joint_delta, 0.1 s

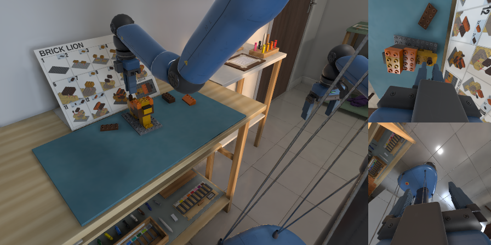R joints 12 -30 132 0 -102 0, 246 -251 60, 0 0 -100, -21 -98 0, 94. L joints 17 30 77 0 -107 86, 585 366 125, 0 0 -100, 98 21 0, 18. Torso joints 774. Camera -216 516 539, 74 -34 -58, -41 -91 2

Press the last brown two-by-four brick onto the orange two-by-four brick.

R501501499500500499500 L469503501500495531540
